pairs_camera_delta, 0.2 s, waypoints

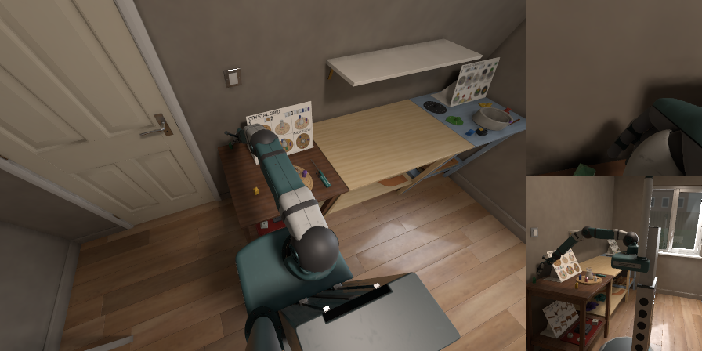R -189 -227 1133, -53 36 77, 26 -80 55, 20, tips 15 22 124, 15 72 126, 6 43 74. Base. Head -19 56. Camera 1661, 0 -56 -83

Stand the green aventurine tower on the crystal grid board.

position x=+0 y=+0 z=+16 rotation rx=+0.5 ry=+0.0 rz=+0.7 grip=+1 thumb thumb_x=+0 thumb_y=+0 thumb_z=+0 index index_x=+0 index_y=+0 index_z=+0 middle middle_x=+0 middle_y=+0 middle_z=+0 | base forward=+0 left=+0 turn_left=+0.0
